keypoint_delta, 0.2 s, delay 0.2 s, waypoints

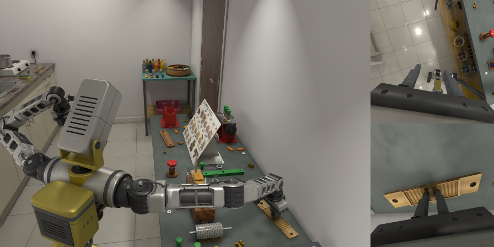R 425 888 909, 22 97 10, -40 -1 92, 19. L -507 579 1100, 10 96 28, 94 0 -35, 57. Base. Camera 911, 1 43 90, 100 -2 0

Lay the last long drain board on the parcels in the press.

R500500500496499509503499492 L501500500 B500500500
